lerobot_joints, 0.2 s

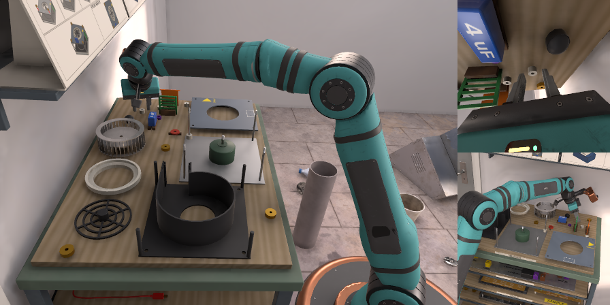R joints 22 23 77 -23 61 54, 868 -405 39, 17 -44 -88, 93 37 -1, 34. Camera 528 585 560, 3 -83 -56, -99 -8 7
{"j1.pos": 21.8, "j2.pos": 23.3, "j3.pos": 77.2, "j4.pos": -22.9, "j5.pos": 61.4, "j6.pos": 54.3, "grip.pos": 31}

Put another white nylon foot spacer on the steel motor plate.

{"j1.pos": 21.7, "j2.pos": 23.3, "j3.pos": 78.0, "j4.pos": -23.1, "j5.pos": 60.6, "j6.pos": 54.6, "grip.pos": 31}
